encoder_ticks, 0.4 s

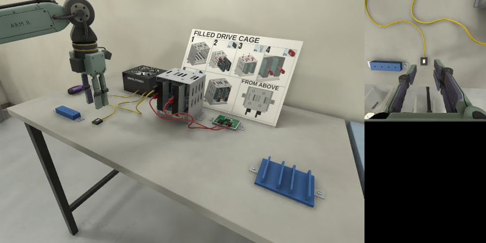R joints -77 102 73 111 -107 -101 146, 638 148 85, -1 0 -100, -6 -100 0, 40. Torso joints 571. Base. Camera 202 -330 368, 80 32 -51, 40 -92 4
1175,3206,2884,3306,827,898,3713,40,571,0,0,2048

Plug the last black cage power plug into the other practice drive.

1169,3184,2898,3319,850,906,3746,40,571,0,0,2048
